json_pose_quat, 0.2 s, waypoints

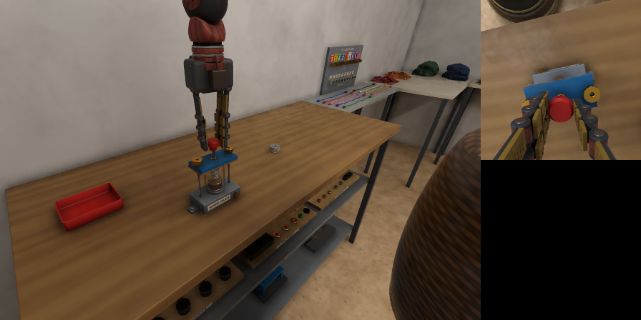R 537 313 176, 0 -1 -100, -8 100 -1, 31. Camera 52 501 409, 77 -42 -49, -47 -88 1
{"arm": {"position": [0.537, 0.313, 0.176], "rotation": [0.000, -0.042, 0.999, -0.003], "gripper": 0.031}}

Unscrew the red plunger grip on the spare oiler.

{"arm": {"position": [0.536, 0.313, 0.176], "rotation": [0.002, -0.162, 0.987, 0.000], "gripper": 0.043}}
